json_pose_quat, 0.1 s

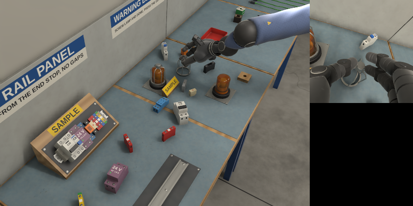R 939 -52 106, 79 13 -59, 38 -87 32, 15, tips 0 -20 176, 15 18 178, -15 19 178. Base. Camera 53 638 903, 61 -37 -70, -51 -86 0
{"arm": {"position": [0.939, -0.052, 0.106], "rotation": [0.057, 0.857, 0.250, 0.447], "gripper": 0.015, "thumb": [0.000, -0.020, 0.176], "index": [0.015, 0.018, 0.178], "middle": [-0.015, 0.019, 0.178]}, "base": [0.000, 0.000, 0.000]}

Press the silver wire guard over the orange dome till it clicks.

{"arm": {"position": [0.939, -0.051, 0.101], "rotation": [0.057, 0.856, 0.251, 0.448], "gripper": 0.008, "thumb": [0.000, -0.018, 0.176], "index": [0.015, 0.013, 0.178], "middle": [-0.015, 0.014, 0.178]}}
